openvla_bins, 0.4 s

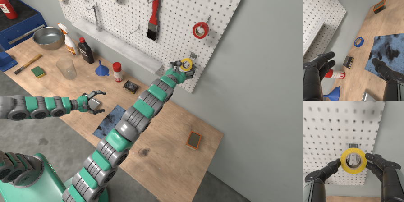R 167 -174 799, 54 -56 62, 83 47 -30, 53, tips 0 -36 145, 12 35 147, -12 33 146. L -293 6 970, 76 -10 64, -9 96 25, 89, tips 0 54 145, 12 -53 147, -12 -53 147. Camera 1105, 8 -51 -85

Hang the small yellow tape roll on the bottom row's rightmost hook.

133 125 139 146 139 123 77 128 128 128 128 128 128 128 128 128 128 128 128 128 128 128 182 128 128 128 128 128 128 128 128 128
